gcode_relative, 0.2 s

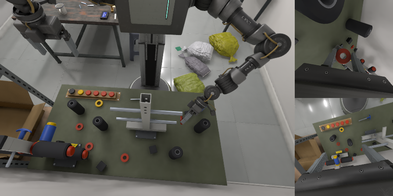R 472 -313 517, 0 0 -100, 0 100 0, 110. L 568 214 134, 55 -56 -63, 55 -32 77, 46. Base. Camera 824 27 884, -45 -3 -89, -7 100 0

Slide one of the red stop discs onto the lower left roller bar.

T2 G91 G1 X13.4 Y-6.6 Z11.9 A-9.0 B6.8 C1.8 S36.2
